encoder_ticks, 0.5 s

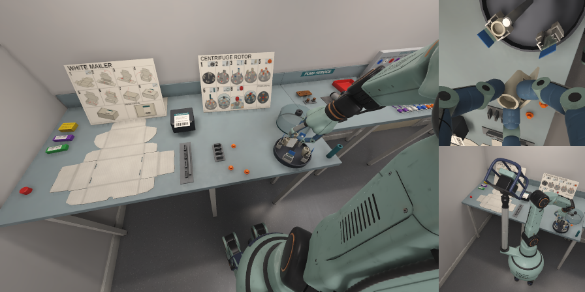R joints 47 -3 121 34 54 148, 316 -206 1050, 31 17 -93, -80 57 -16, 16, tips 0 -17 145, 12 7 144, -16 9 145. Torso joints 238. Base. Head -17 53. Camera 45 188 1477, 57 -18 -80, -29 -96 0
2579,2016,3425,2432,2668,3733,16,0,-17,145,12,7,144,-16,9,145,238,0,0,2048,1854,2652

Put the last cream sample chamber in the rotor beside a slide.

2604,2006,3469,2442,2577,3896,2,-1,-8,141,8,4,142,-6,0,139,238,0,0,2048,1854,2652
